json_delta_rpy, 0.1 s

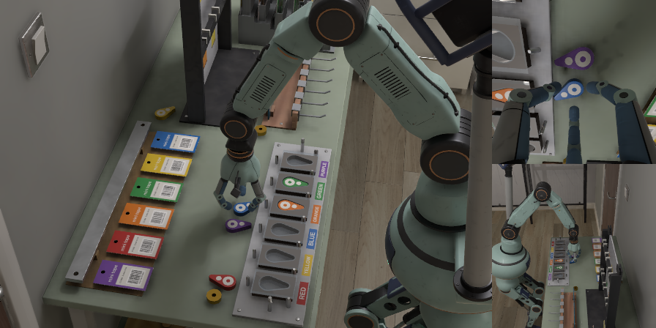R 408 -21 836, 0 0 -100, 90 -43 0, 45, tips 0 -31 147, 26 15 147, -26 16 147. Base. Camera 163 1198 2121, 14 -72 -68, -98 -18 0

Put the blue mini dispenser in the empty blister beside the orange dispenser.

{"arm": {"position": {"x": 0.0, "y": 0.1, "z": -6.0}, "rotation": {"roll": 0.6, "pitch": -0.4, "yaw": 0.5}}}
